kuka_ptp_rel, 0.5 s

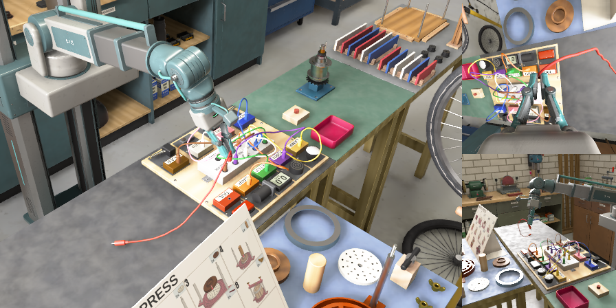R joints 7 104 101 101 15 -86 3, 764 -24 204, 33 22 -92, -10 -96 -26, 5. Torso joints 624. Camera 1369 -743 960, -49 60 -63, 75 66 5

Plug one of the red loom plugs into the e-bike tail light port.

PTP_REL {A1 -1.34, A2 -9.93, A3 -33.5, A4 -33.5, A5 -0.72, A6 22.33, A7 -21.49}
GRIP(0.0)
